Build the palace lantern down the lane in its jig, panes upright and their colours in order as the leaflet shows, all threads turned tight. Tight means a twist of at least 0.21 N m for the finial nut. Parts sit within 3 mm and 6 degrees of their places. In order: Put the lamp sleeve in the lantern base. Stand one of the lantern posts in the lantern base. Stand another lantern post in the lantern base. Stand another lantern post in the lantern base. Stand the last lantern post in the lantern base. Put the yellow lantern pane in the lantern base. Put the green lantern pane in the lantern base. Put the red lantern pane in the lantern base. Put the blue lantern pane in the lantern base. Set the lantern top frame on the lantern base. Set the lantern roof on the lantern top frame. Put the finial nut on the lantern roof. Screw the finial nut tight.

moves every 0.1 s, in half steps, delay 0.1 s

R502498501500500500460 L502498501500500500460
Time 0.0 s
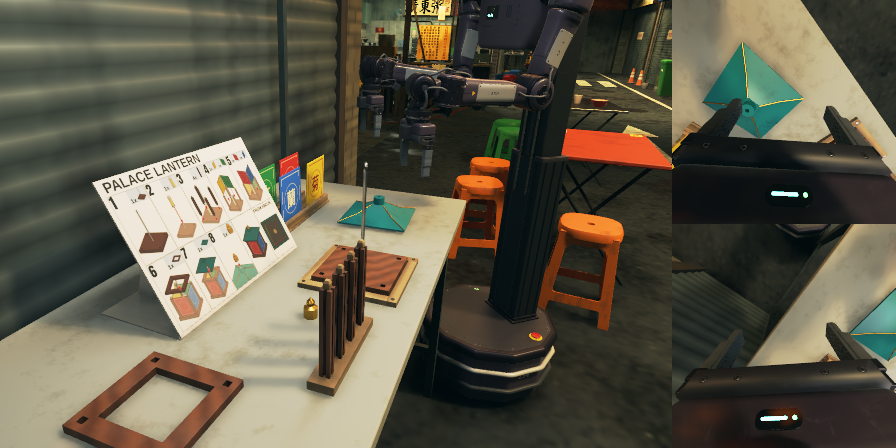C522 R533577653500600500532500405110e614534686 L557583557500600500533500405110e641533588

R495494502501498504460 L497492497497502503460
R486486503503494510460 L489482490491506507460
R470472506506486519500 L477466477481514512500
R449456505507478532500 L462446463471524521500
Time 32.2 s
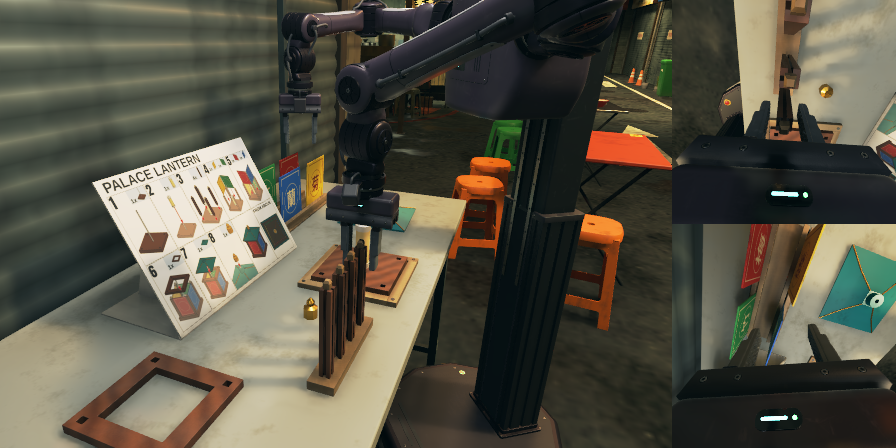C522 R479568572500600500600500505062e528487624 L514590429500600500407500536036e565485390

hold
hold
hold
hold
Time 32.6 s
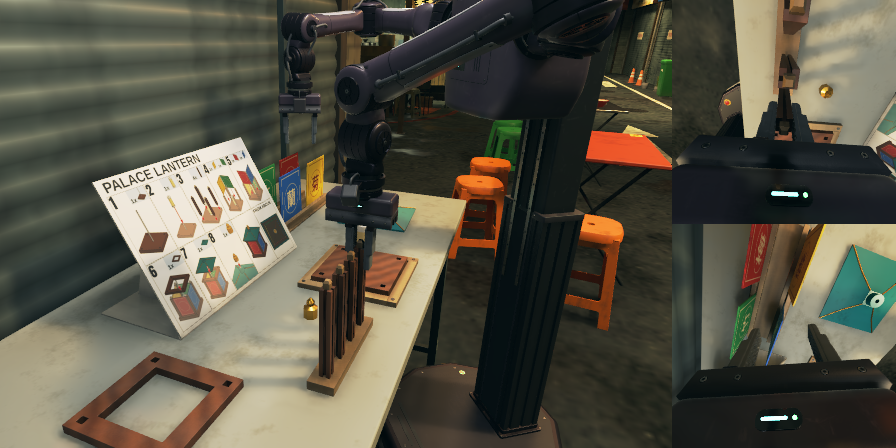C522 R479568571500600500600500505062e528487624 L514590429500600500407500536017e565485390

hold
hold
L503482499
L502464501
L498448512e495472507
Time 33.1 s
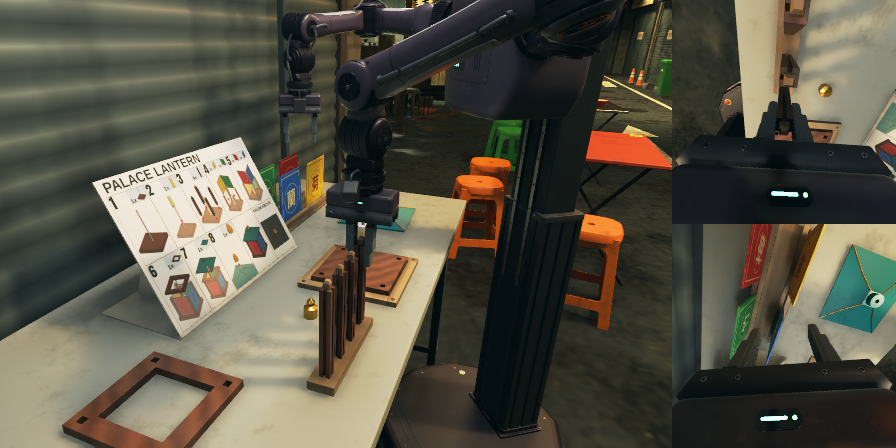C522 R479568571500600500600500505062e528487624 L514587429500600500407500536017e566483389

L494438530
L483446560
L473462588
L468476606
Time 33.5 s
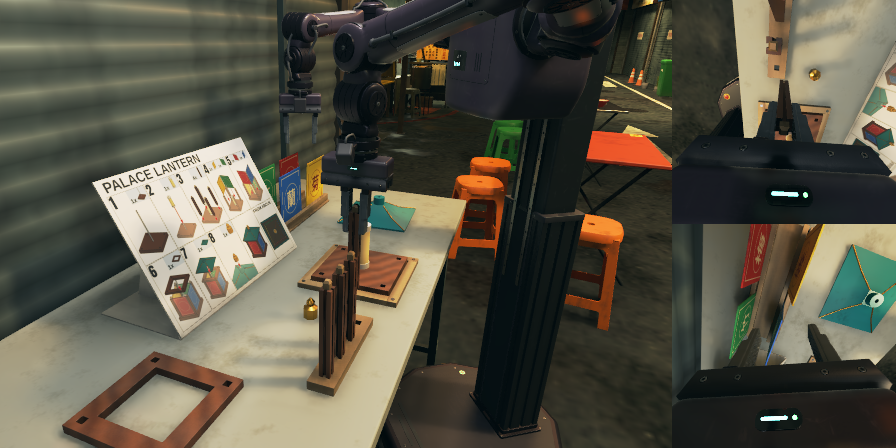C522 R480568571500600500600500505062e528487624 L510576442500600500407500536017e559478395

L470488613e421492567
L478492613e424496575
L488490615e432502577
L499490614e442498577
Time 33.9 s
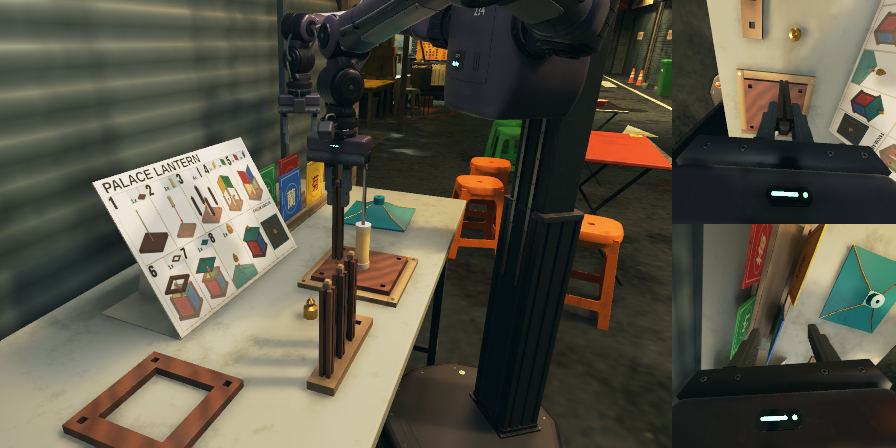C522 R479568572500600500600500505062e528486624 L504573468500600499407501536017e542477411

L508492613e450482586
L516496614e455484590
L521500612
L523516595
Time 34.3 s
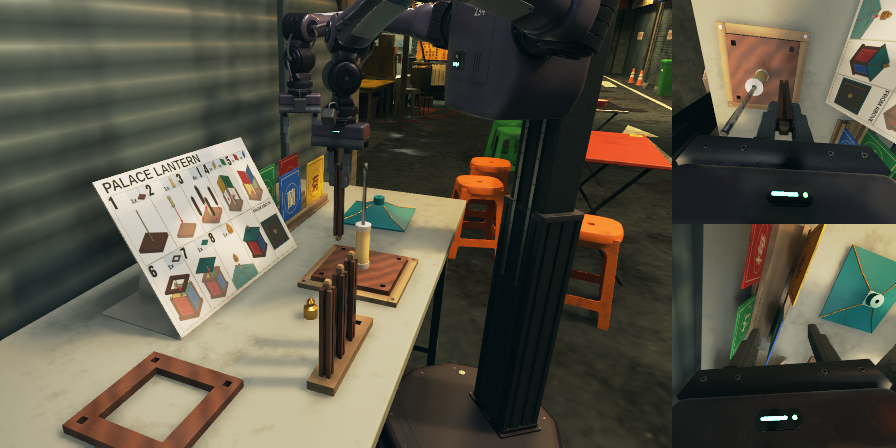C522 R479568572500600500600500505062e528487624 L507573493500600499407500536017e532475430

L518530574
L512534543
L505530515
L504518501
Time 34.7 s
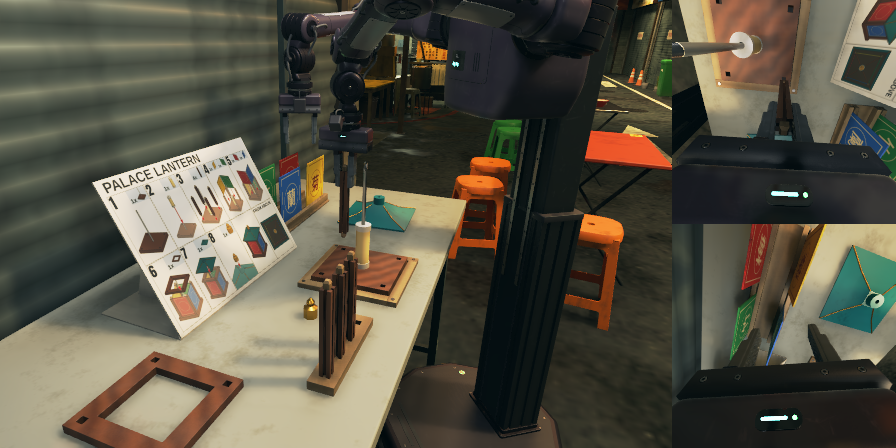C522 R479568572500600500600500505062e528487624 L509580505500600499407500536017e528480440

hold
hold
hold
hold
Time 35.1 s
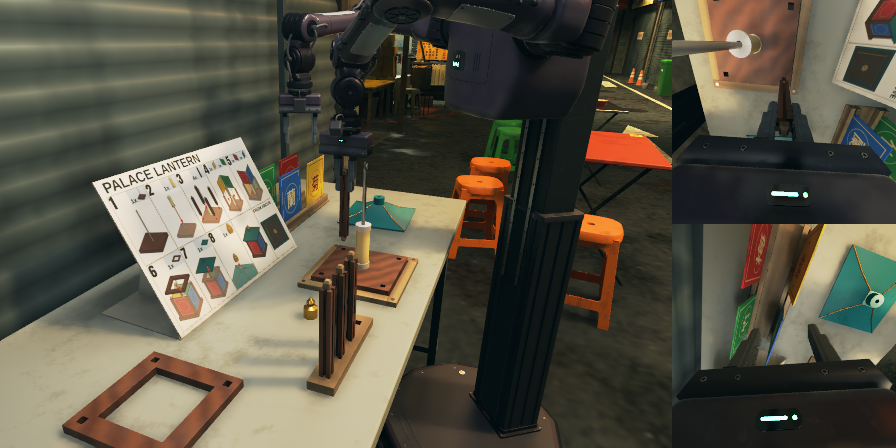C522 R479568572500600500600500505062e528487624 L509581505500600500407500536017e528481440

hold
L503500497
L502500494
hold
hold
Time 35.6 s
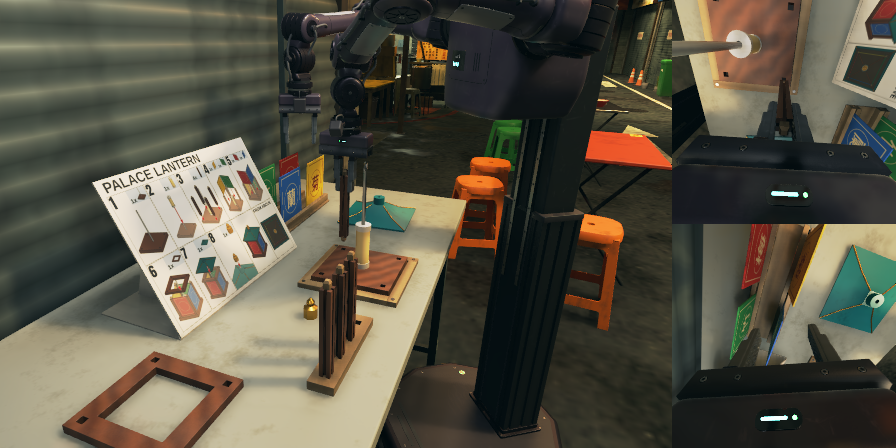C522 R479568572500600500600500505062e528487624 L509581504500600500407500536017e528481440

hold
L504512499
L505524498
L503528497502502501500
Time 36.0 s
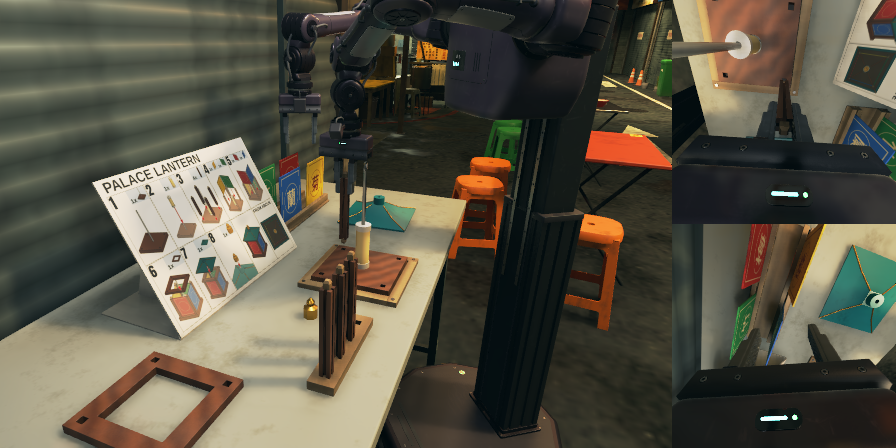C522 R479568572500600500600500505062e528487624 L509584504500600500407500536017e528483440

R503498499 L501526496
L503522499
L503518499
L503510499
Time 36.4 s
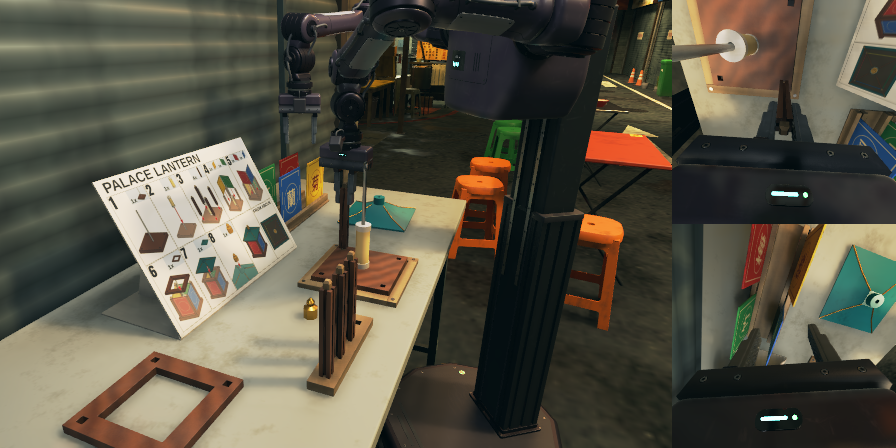C522 R479568572500600500600500505062e528487624 L509589504500600500407500536017e527486440

hold
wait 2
L503502497500500500517
hold
hold
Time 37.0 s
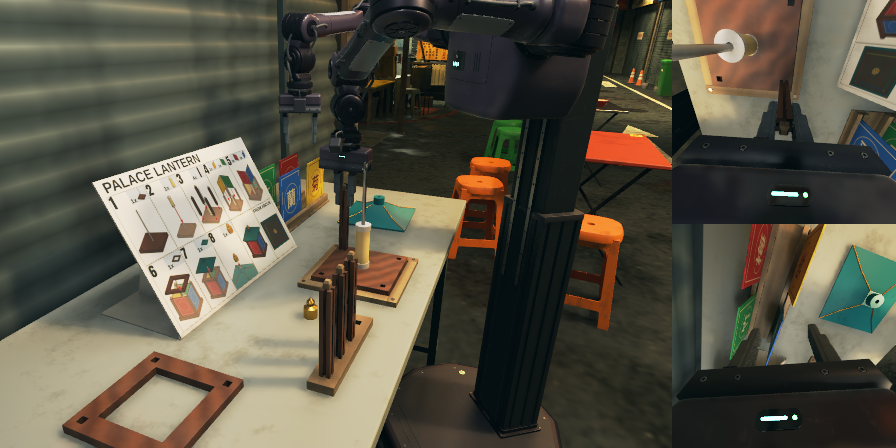C522 R479568572500600500600500505062e528487624 L509589504500600500407500536017e527486441

hold
hold
hold
hold
hold
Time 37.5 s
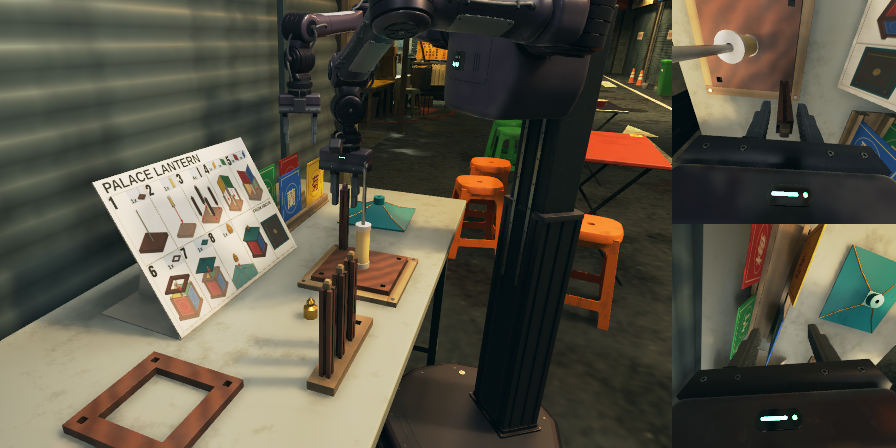C522 R479568572500600500600500505062e528487624 L509589504500600500407500536034e527486441

L503482499e501486504
L503462499e503470497
L501436496
L500418489
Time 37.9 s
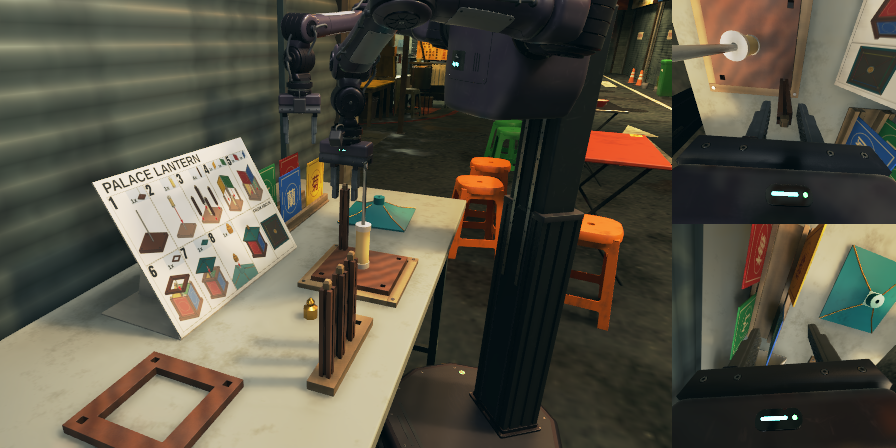C522 R479568572500600500600500505062e528487624 L509581504500600500407500536034e528480439

L489424464
L479444433
L473466405
L472482388
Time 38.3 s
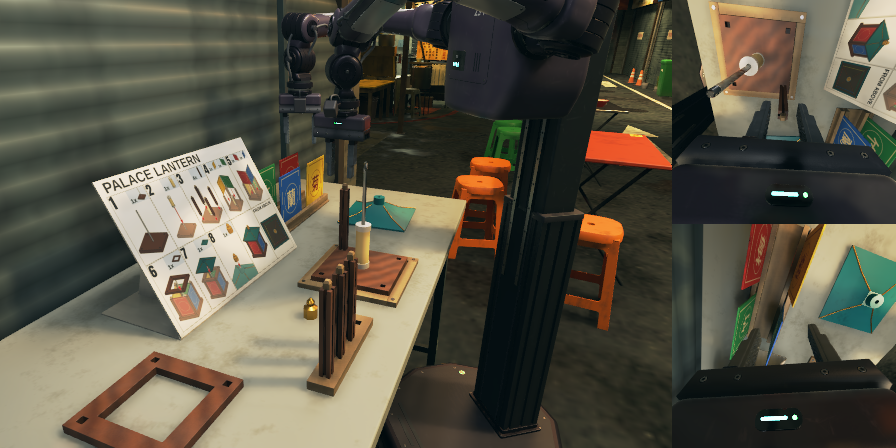C522 R479568572500600500600500505062e528487624 L504569491499600500407499536034e534473427

L483488381e544484425
L497490380
L507488379
L514490379
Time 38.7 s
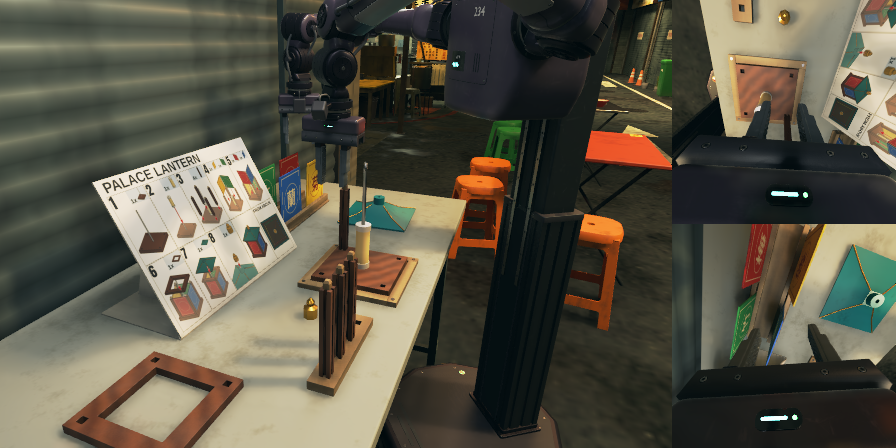C522 R479568572500600500600500505062e528487625 L502566464500600500407500537034e546470409

L516490378e566496435
L521492378e570496442
L523496378e570504447
L524502381e564510457
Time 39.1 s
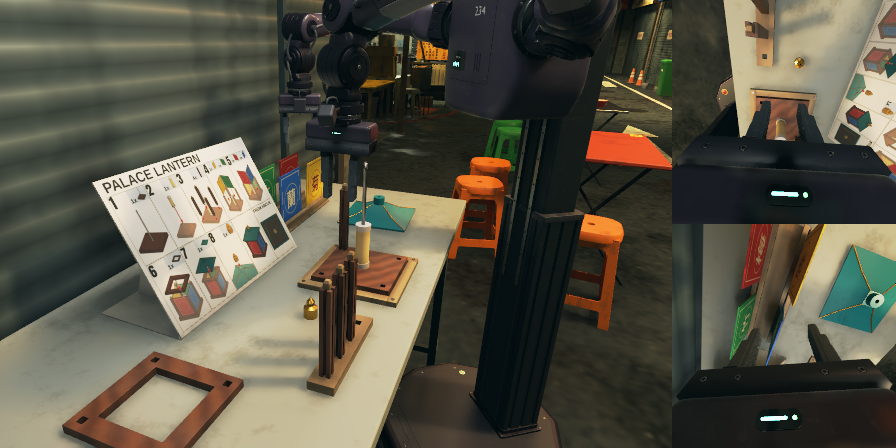C522 R479568572500600500600500505062e528487625 L506565437500600501407500537034e563470395

L519516394
L516528414
L510534448
L506532479
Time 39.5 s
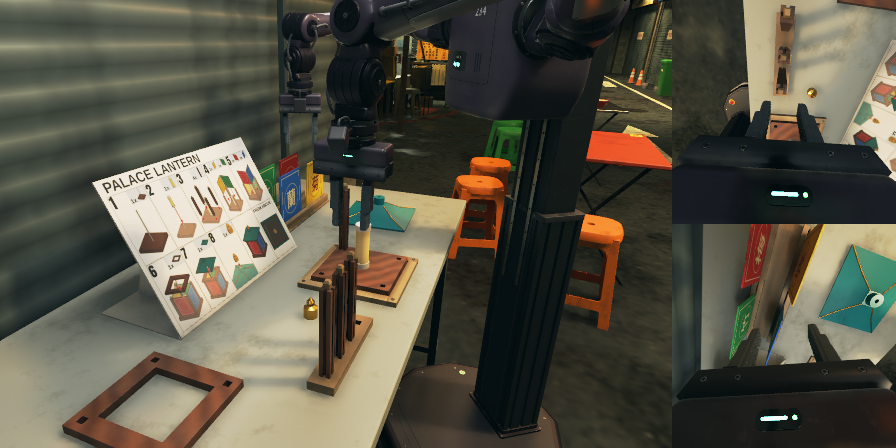C522 R479568571500600500600500505062e528487624 L509570418500600501407499537034e572474388

L504520495
hold
hold
hold
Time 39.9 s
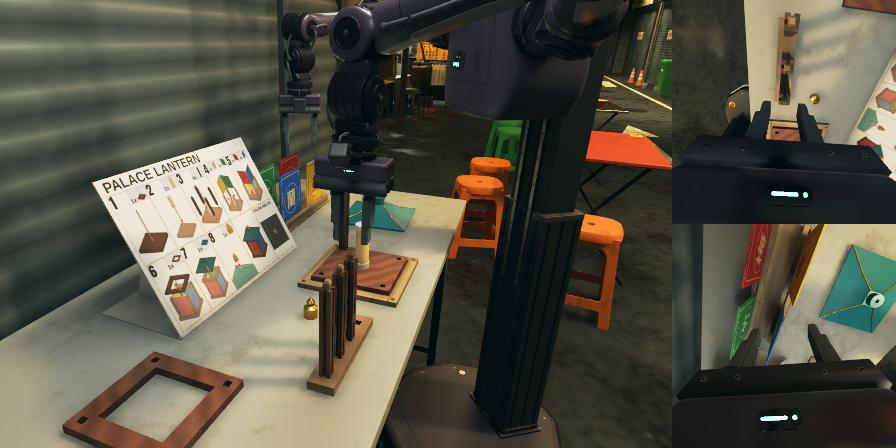C522 R479568572500600500600500505062e528487624 L510573417500600500407500537034e572475388

hold
hold
hold
L501498503
hold
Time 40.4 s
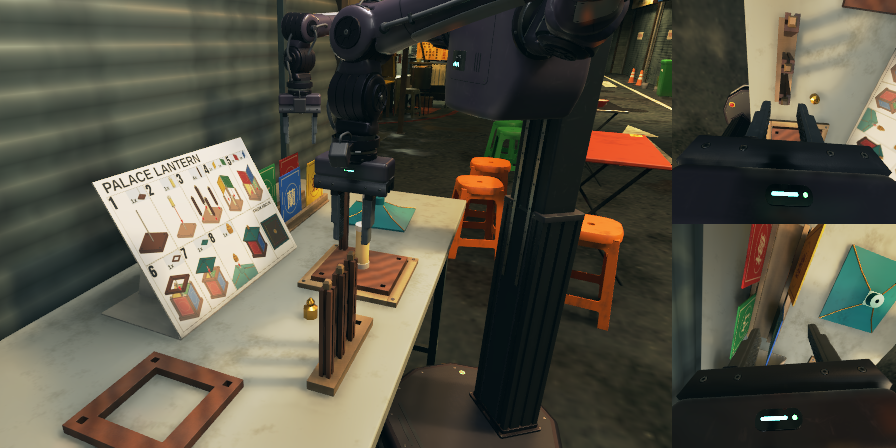C522 R479568571500600500600500505062e528487624 L509573417500600500407500536034e572475388

hold
hold
L502516501
L502536501
L502556501
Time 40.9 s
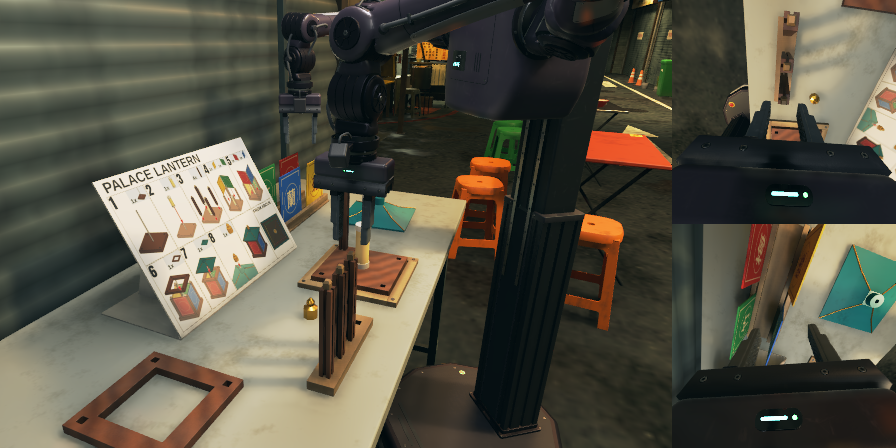C522 R479568572500600500600500505062e528487624 L509576418500600500407500536034e571477389

L502566501e477538505
L502560501e479534505
L503542499e486522503
L504520499
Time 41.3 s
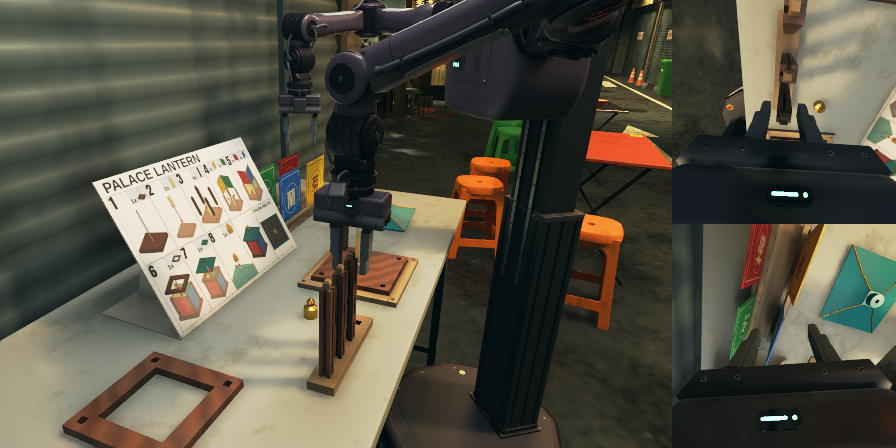C522 R479568571500600500600500505062e528487624 L509589418500600500407500537034e567483389

L502504501
hold
L502498501498500499466
hold
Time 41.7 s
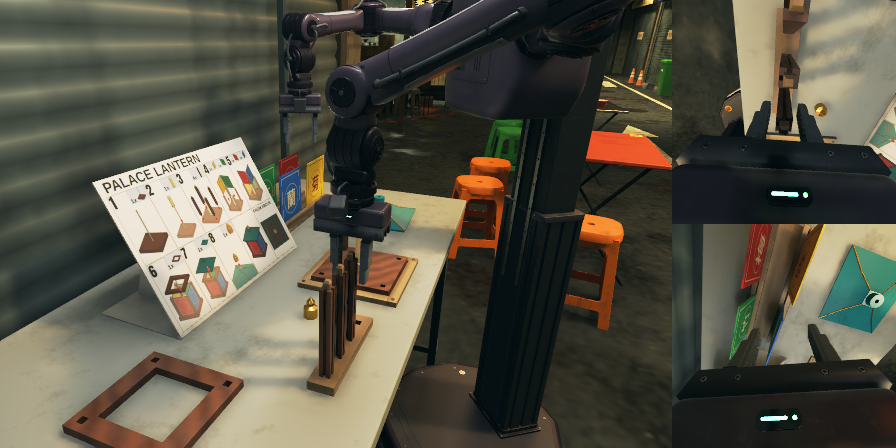C522 R479568572500600500600500505062e528487625 L509590418500600500407500536034e567484389

hold
hold
hold
hold
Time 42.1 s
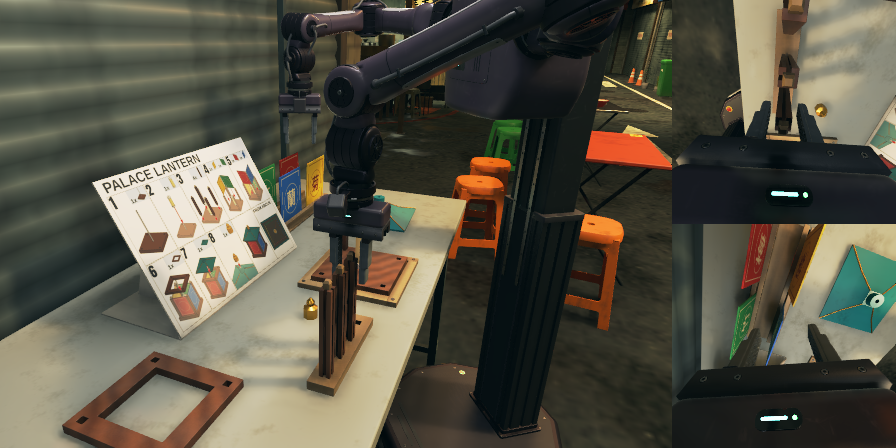C522 R479568572500600500600500505062e528486624 L509590418500600499407501536026e567484389

hold
hold
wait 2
L502482501
L503462503
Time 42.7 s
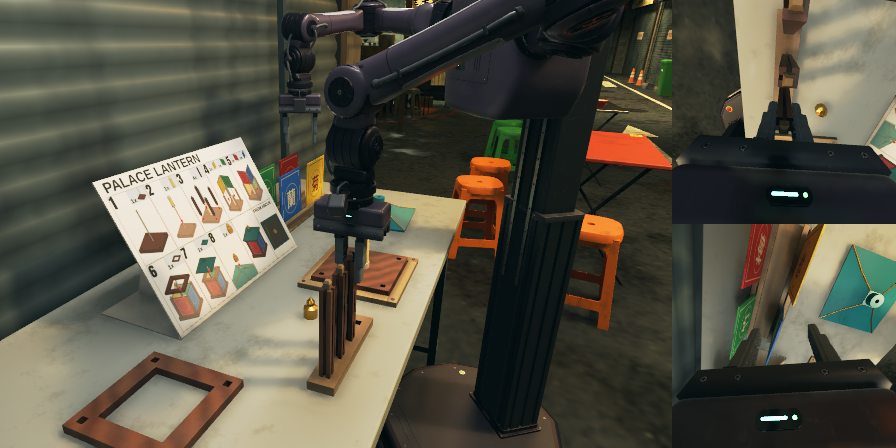C522 R479568572500600500600500505062e528487624 L509590418500600499407501537017e567483389

L510446514500510500500
L516438531500522500500
L527446561500538500500
L540462589500554500500
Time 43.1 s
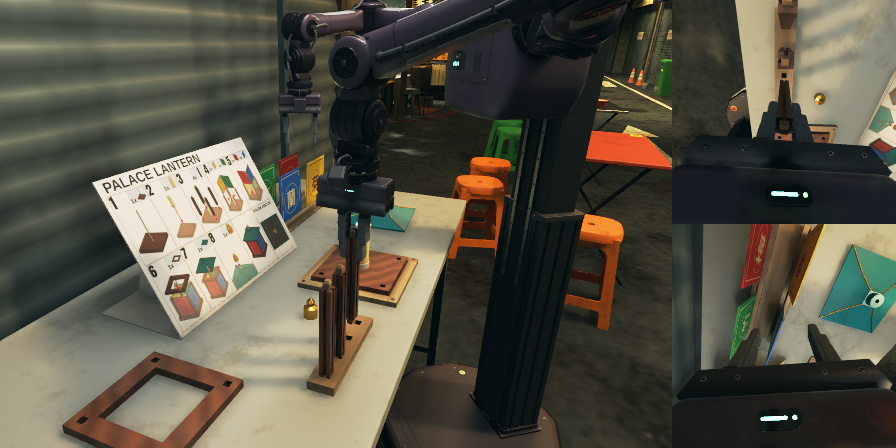C522 R479568571500600500600500505062e528486625 L511578423500600499412500548017e570478389

L547478604500562500500e469478521
L547488611501566498500e452478532
L549492613501566498500e441486540
L550492614500566500500e436484547
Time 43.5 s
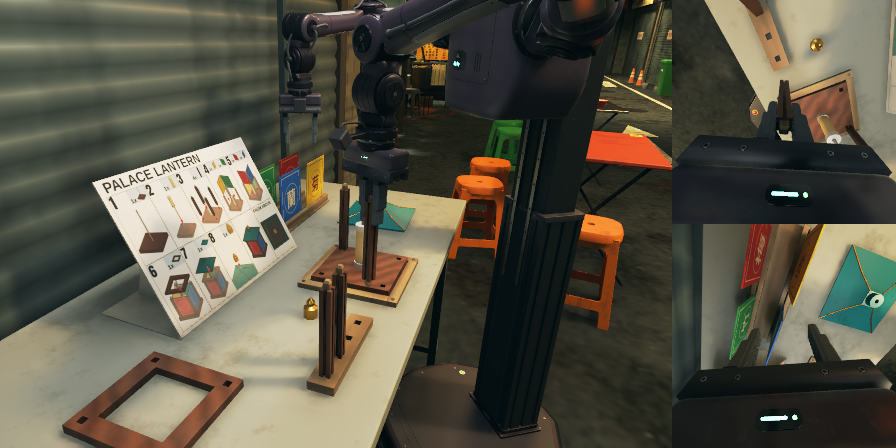C522 R479568572500600500600500505062e528487624 L521574447500600499445501583017e560474395

L550492614502566501500e432484558
L551492612501568498500e427484572
L551496612501566498500
L548502609502564501500
